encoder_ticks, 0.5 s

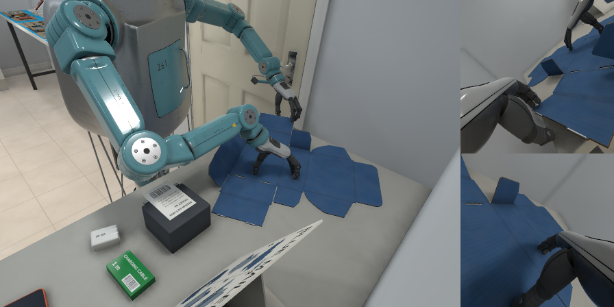R joints 45 26 -65 99 18 -68 51, 496 -71 15, 3 1 -100, 97 26 3, 96, tips 16 -12 122, 21 106 124, 4 106 125. L joints 61 68 -90 101 71 -10 6, 478 271 34, 16 -22 -96, -81 53 -25, 57, tips 16 -11 125, 21 -83 125, 4 -84 125. Torso joints 362. Base. Camera 550 -751 555, -23 78 -58, 95 30 3
2559,2344,1311,3179,2247,1269,2627,96,16,-12,122,21,106,124,4,106,125,2744,2821,1020,3200,2852,1932,2113,57,16,-11,125,21,-83,125,4,-84,125,362,0,0,2048

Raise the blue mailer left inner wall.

2548,2343,1307,3167,2238,1278,2635,89,20,-8,123,21,106,124,3,97,128,2755,2794,1011,3202,2769,1914,2216,57,15,-11,124,21,-83,125,4,-83,126,361,0,0,2048
